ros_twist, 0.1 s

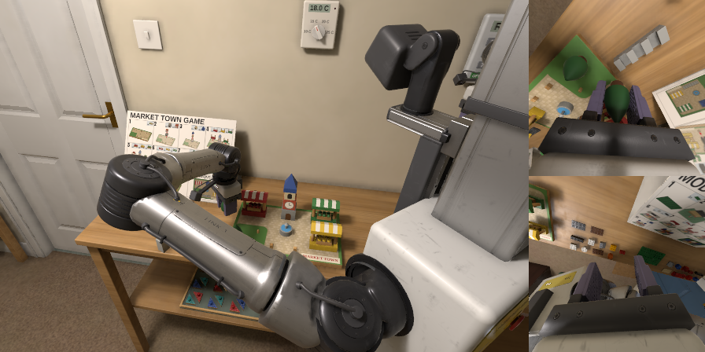R 214 -365 368, 0 0 -100, -19 -98 0, 51. L 532 200 102, 1 0 -100, 100 6 1, 34. Base. Camera -107 451 676, 71 -42 -56, -50 -86 1

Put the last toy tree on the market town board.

right_twist: {linear: {x: 0.000, y: 0.000, z: 0.000}, angular: {x: 0.00, y: 0.00, z: 0.00}}
right_gripper: {position: 0.051}
left_twist: {linear: {x: -0.182, y: -0.154, z: -0.021}, angular: {x: -0.01, y: 0.00, z: 1.05}}
left_gripper: {position: 0.026}
cmd_vel: {linear: {x: 0.000, y: 0.000}, angular: {z: 0.00}}
